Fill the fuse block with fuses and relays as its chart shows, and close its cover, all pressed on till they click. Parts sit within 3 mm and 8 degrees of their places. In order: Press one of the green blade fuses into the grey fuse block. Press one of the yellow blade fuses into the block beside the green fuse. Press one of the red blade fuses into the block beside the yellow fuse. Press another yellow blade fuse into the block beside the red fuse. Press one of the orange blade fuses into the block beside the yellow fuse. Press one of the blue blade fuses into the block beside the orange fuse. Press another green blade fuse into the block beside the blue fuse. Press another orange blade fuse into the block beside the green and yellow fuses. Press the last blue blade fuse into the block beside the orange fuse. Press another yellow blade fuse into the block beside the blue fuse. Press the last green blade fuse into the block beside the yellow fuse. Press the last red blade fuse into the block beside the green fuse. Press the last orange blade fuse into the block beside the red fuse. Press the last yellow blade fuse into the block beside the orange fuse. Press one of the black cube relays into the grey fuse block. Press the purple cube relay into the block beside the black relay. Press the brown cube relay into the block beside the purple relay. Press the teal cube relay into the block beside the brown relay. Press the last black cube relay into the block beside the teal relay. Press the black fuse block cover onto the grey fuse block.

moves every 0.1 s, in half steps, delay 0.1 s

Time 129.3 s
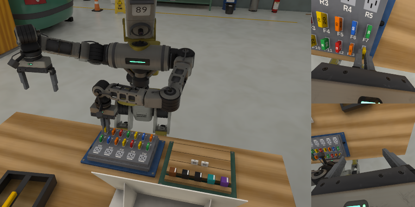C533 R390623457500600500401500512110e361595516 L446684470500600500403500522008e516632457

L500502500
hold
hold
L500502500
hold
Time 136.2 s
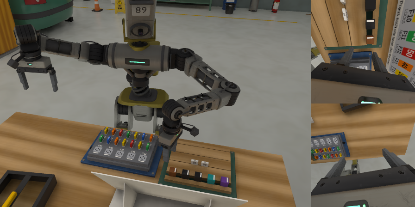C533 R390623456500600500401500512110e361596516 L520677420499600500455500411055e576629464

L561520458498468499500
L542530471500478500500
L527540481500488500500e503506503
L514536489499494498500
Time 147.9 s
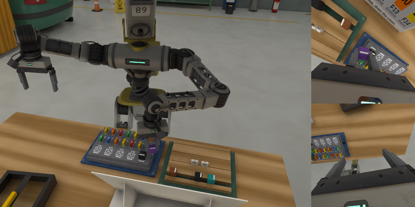C533 R390623456500600500401500512110e361595516 L497673427500600500401500490027e562626457

L426518524500536500500
L444526519499526502500
L465538512499516502500
L481542507500510500500
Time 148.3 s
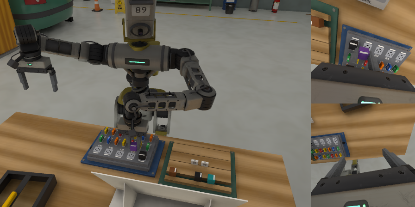C533 R390623456500600500401500512110e361595516 L481676432500600500402500518027e549628454

L491530503
hold
hold
hold
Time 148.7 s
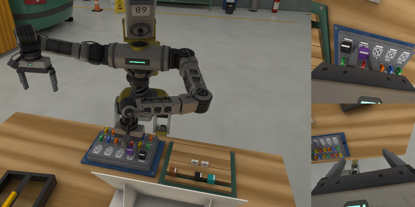C533 R390623456500600500401500512110e361595516 L478682433500600500403500522027e546631454

hold
hold
L502500499
hold
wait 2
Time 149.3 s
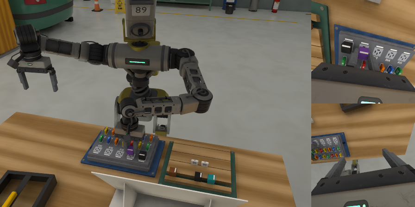C533 R390623456500600500401500512110e361595516 L478682433500600500402500522027e547631454

L499502502
L499506502
L499508502
L500510500
L500512500
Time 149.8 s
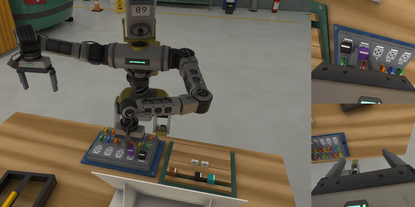C533 R390623456500600500401500512110e361595516 L478684433500600500402500522027e547632454

L500512500
L502512501
L502516501
L502516501
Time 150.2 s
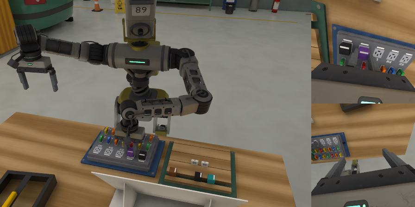C533 R390623457500600500401500512110e361595516 L478685433500600499402500522027e547633454

L502520501
L502524501
L502526501
L502522501
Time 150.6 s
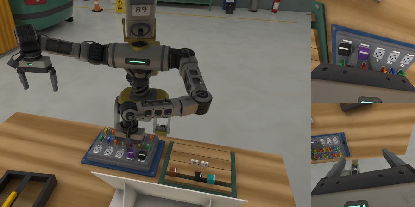C533 R390623457500600500401500512110e361595516 L478687433500600499402500522027e547633454

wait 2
L502512501
L502504501500500500514
L502502501
hold
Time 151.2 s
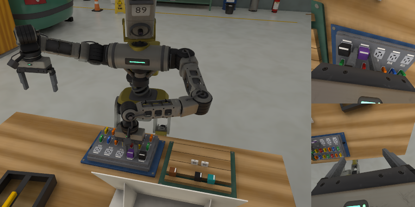C533 R390623456500600500401500512110e361596516 L478687433500600500402500522041e547634454

L500498500
L500496500
L500490500e497488497
L500480500
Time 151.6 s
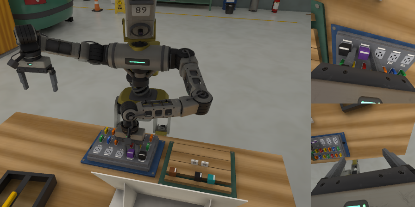C533 R390623456500600500401500512110e361595516 L478686433500600500402500522041e547634454

L500466500
L501460498
L507466496500492500500
L517476493500482500500
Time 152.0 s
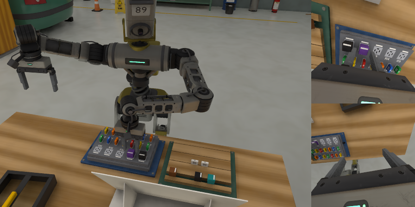C533 R390623456500600500401500512110e361595516 L478679433500600499402500521041e547630454

L533486487502466499500
L548490479502450501514
L562496473500436500500
L572498467500426500500e554498514
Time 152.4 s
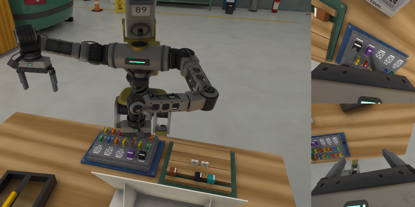C533 R390623456500600500401500512110e361595516 L486676430500600500400500492041e552629454

L575500466500422500500e554498516
L575500466500420500500e548496514
L575502466500420500500
L575500466500422500500
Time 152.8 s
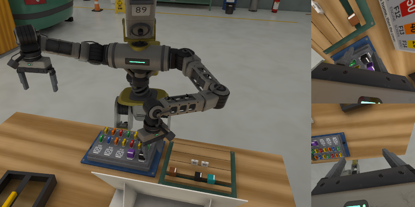C533 R390623456500600500401500512110e361596516 L503676423500600500421500438055e564628458

L569502471500428500500
L560506474500436500500
L548516479501450498500
L536526484501462498500
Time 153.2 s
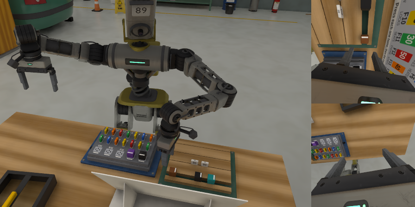C533 R390622456500600500401500512110e361596516 L517677416500600500462500408055e572629461

L522536490500476500500
L512540493500486500500
L505528497
L501510498
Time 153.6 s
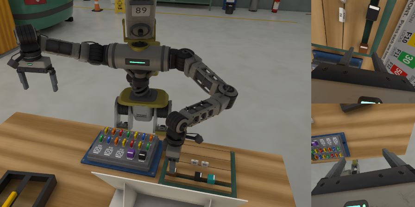C533 R390623456500600500401500512110e361596516 L521685414500600501478501403055e574632463

hold
hold
L499520502
L499538502e501512504
L500540500e501510504
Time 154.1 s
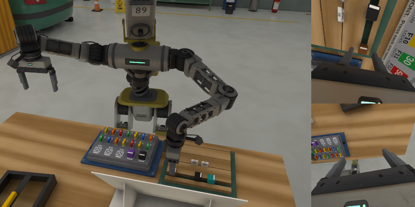C533 R390623456500600500401500512110e361596516 L521686414500600500477500403055e574633463

L498528499498500501460e501506502
L500516500499500502460
L502506501500500500460
L500500500500500500473
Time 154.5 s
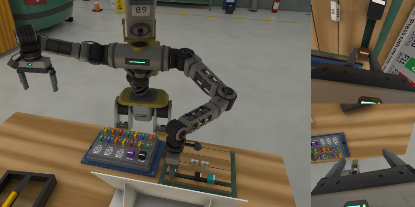C533 R390623456500600500401500512110e361596516 L521693415500600500477500403027e574635464

L500498500
L500486500
L500470500
L500452500
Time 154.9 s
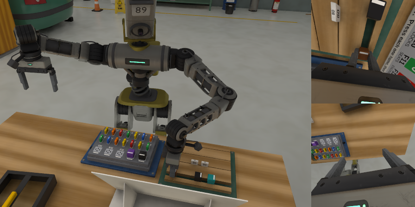C533 R390623456500600500401500512110e361596516 L521692414500600500477500403027e574635464

L498440501
L489436503500508500500
L476444510501518498500
L457456517501534498500
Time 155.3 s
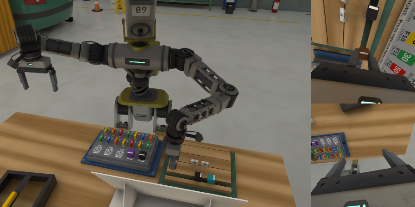C533 R390623456500600500401500512110e361595516 L520680415500600500475500403027e574630463

L439468523500550500500
L422482531500564500500
L410492536500574500500e447490476
L403498538500578500500
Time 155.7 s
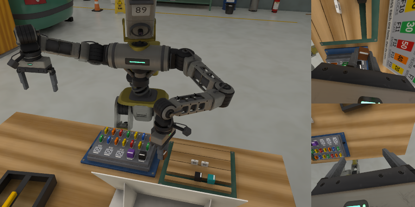C533 R390623456500600500401500512110e361595516 L508673420500600500443500417027e567628459

L403500540500580500500
L403500540500580500500
L405500538500578500500
L412502534502572501500
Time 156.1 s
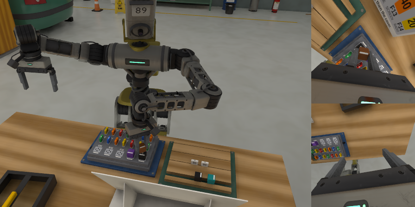C533 R390623456500600500401500512110e361596516 L487673428500600500407500463027e553627454

L422508531502564501500
L439516523499550502500
L455526518499538502500
L472538510500524500500e477508501
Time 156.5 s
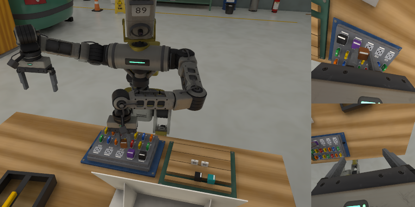C533 R390623456500600500401500512110e361596516 L470675434500600500400500510027e539628453

L483544507500514500500
L491530502
hold
L500500500
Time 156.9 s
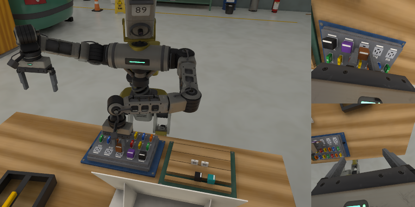C533 R390623456500600500401500512110e361595516 L466682436500600500403500522027e536630453

hold
hold
L500502500
L500506500
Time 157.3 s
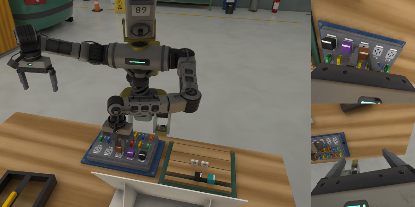C533 R390623456500600500401500512110e361596516 L466682436500600500402500522027e536630453

L500510500
L500512500
L500512500
L502512501
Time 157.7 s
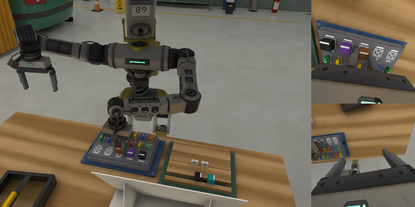C533 R390623456500600500401500512110e361595516 L466684436500600500402500522027e536631453

L502514501
L502516501
L502516501
L502520501
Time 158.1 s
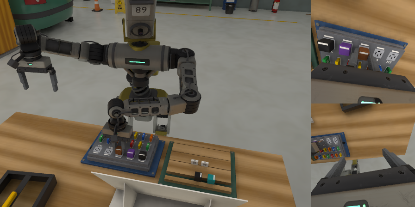C533 R390623457500600500401500512110e361595516 L466686436499600500402500522027e536632453

L502524501
L502526501
hold
hold
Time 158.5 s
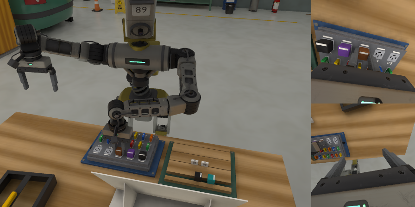C533 R390623457500600500401500512110e361595516 L466687436500600500402500522027e536633454

L502510501
L502502501500500500514
L502500501
hold
hold
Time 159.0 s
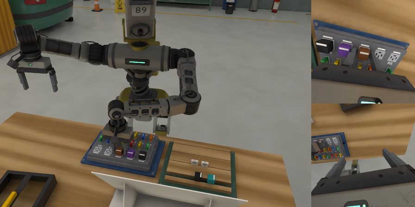C533 R390623456500600500401500512110e361596516 L466687436500600500402500522041e536633454

L500498500
L500490500
L500480500
L500466500
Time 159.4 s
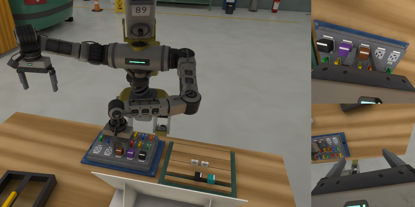C533 R390623456500600500401500512110e361595516 L466686436500600500402500522041e536632453

L502460501
L512464495501494498500
L528476490500486500500
L551486484500476500500
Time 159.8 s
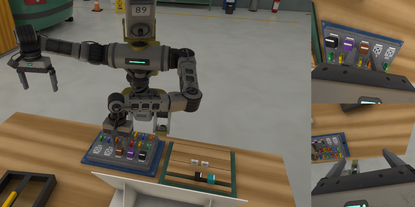C533 R390623456500600500401500512110e361595516 L467678436500600500402500521041e537629453

L572492476500464500514
L595496468500454500500e581498509
L611498464500446500500e590492514
L616500462502442501500
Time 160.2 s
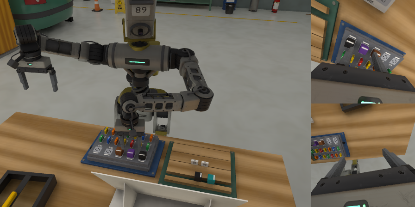C533 R390623456500600500401500512110e361595516 L482676431500600499400500496055e550628454

L616500460502442501500
L616500460500444500500
L618500462501444498500
L618500462501442498500
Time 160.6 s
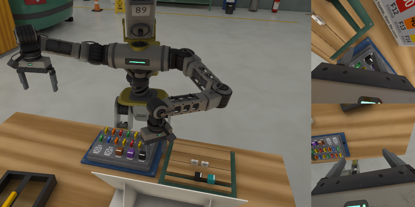C533 R390623456500600500401500512110e361596516 L507676422499600500411499454055e569628460

L616500462500442500500
L616502460500442500500e549492531
L616502462500444500500e543488530
L606502465500448500500
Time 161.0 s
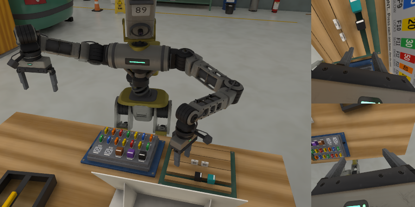C533 R390622456500600500401500512110e361595516 L532676414499600500438500421055e581628467

L593506469501454498500
L574514474499464498500
L556526481498474499500
L535536488500482500500
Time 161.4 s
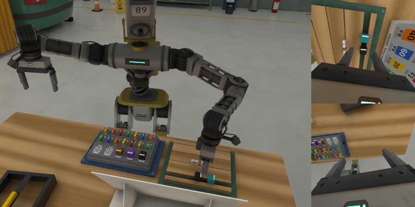C533 R390623456500600500401500512110e361596516 L552678408500600500469500405055e586627471

L521540494500490500500
L507528498
L502510499
hold
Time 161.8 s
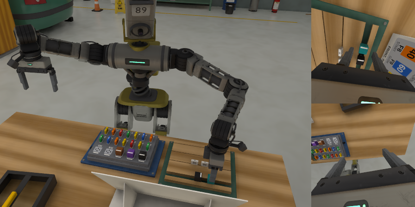C533 R390623456500600500401500512110e361596516 L558685406500600500477500403055e587630472

hold
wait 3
L498500501
hold
L500500500
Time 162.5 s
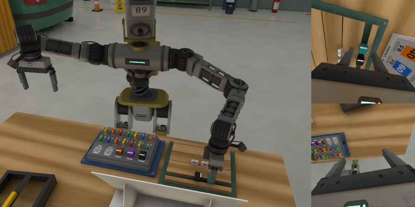C533 R390623456500600500401500512110e361596516 L557685406500600500477500403055e587630472

hold
hold
L500520500
L500540500
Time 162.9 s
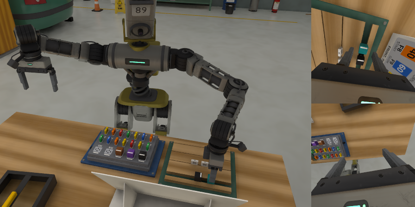C533 R390623456500600500401500512110e361596516 L558685406500600500477500403055e587630472

L500542500
L500528500500498500460
L500514500500498500460
L500504500500500500460
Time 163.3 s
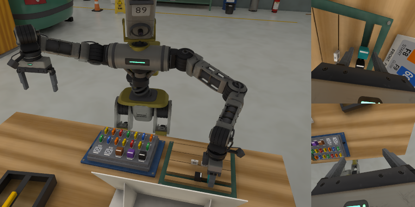C533 R390623456500600500401500512110e361596516 L557692406500600500477500403047e586633472

L500500500500500500490
L500498500500500500490
L500488500500500500490
L500472500
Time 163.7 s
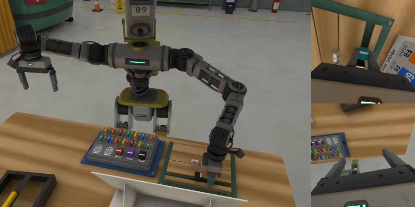C533 R390623456500600500401500512110e361596516 L557693406500600500478500403027e586633472

L500452500e504476499
L500438500
L488438505500506500500
L472444510500512500500
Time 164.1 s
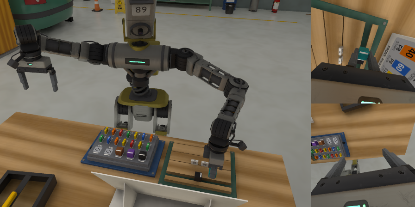C533 R390623456500600500401500512110e361595516 L557682406500600500477500403027e587629472

L449456516501522498500
L427468522500532500500
L405482530500542500500
L392492534500548500500e468494474
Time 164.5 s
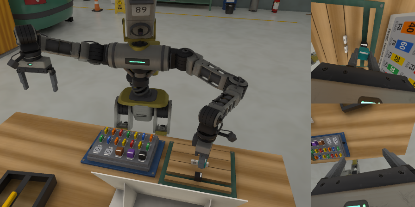C533 R390623456500600500401500512110e361595516 L545673410500600499459499409027e585626470

L385498537500550500500e457500468
L382498538502550501500e448506466
L382500538502550501500e443504466
L382500538500550500500e439500467
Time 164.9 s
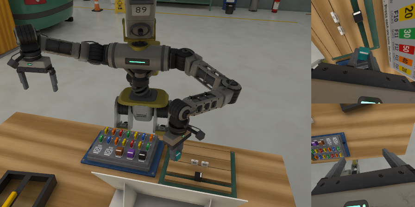C533 R390623456500600500401500512110e361595516 L520673418500600500428500430027e577626464

L384500538500550500500
L384500538500550500500
L383500536499550502500
L383500536499550502500
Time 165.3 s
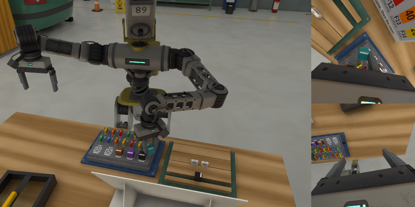C533 R390623456500600500401500512110e361596516 L495673426500600500408500462027e561627457

L384500538500550500500
L387500537500550500500e405488488
L394502533500546500500
L405506530499540502500
